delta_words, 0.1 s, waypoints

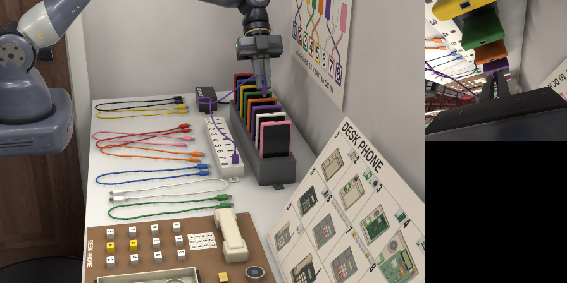R 122 539 1410, 10 80 -59, 99 -1 15, 11. Base. Camera 1535, 0 44 90, 100 1 0

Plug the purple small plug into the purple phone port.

R left 1 near 1 close 11 B501500500
